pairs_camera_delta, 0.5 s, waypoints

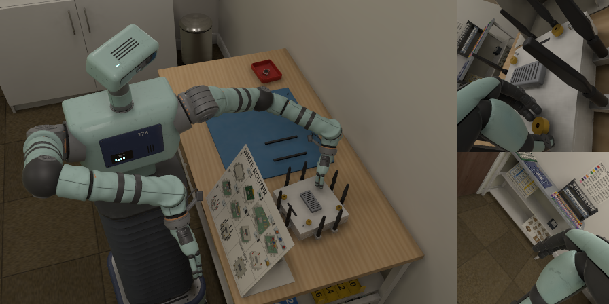R -97 280 1166, -2 67 74, 40 69 -61, 81, tips 13 -10 103, 18 89 104, 3 90 105. L 351 111 1714, 5 70 72, 28 -70 66, 28, tips 13 -18 104, 18 -59 105, 3 -60 105. Base. Camera 1405, 2 -67 -74

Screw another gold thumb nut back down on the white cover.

R: position x=+0 y=+0 z=+0 | L: position x=+0 y=+9 z=-8 rotation rx=+0.4 ry=+1.0 rz=-0.3 grip=+1 thumb thumb_x=+0 thumb_y=+0 thumb_z=+0 index index_x=-1 index_y=-1 index_z=+0 middle middle_x=+0 middle_y=-1 middle_z=+0 | base forward=+0 left=+0 turn_left=+0.0
